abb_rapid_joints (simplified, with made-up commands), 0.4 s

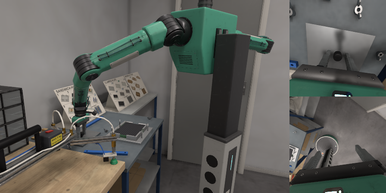R joints 110 111 -97 137 -86 103 -133, 285 -487 462, -1 0 -100, -35 -94 0, 110. L joints 45 56 -83 72 -106 53 -130, 529 491 28, 0 0 -100, -50 87 0, 46. Torso joints 920. Base. Camera -576 971 550, 72 -65 -24, -67 -75 2
T_ROB_R: MoveAbsJ [110.1,111.3,-96.8,136.8,-86.0,103.5,-133.2], v10, fine, tool0;
T_ROB_R: g_MoveTo 110.0;
T_ROB_L: MoveAbsJ [45.2,55.9,-83.2,71.7,-106.2,53.5,-130.4], v10, fine, tool0;
T_ROB_L: g_MoveTo 46.3;
Set_torso [919.8];
Set_base [0.0,0.0,0.0];

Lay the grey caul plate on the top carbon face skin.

T_ROB_L: MoveAbsJ [45.2,55.7,-83.2,71.5,-106.2,53.5,-130.4], v10, fine, tool0;
T_ROB_L: g_MoveTo 6.3;
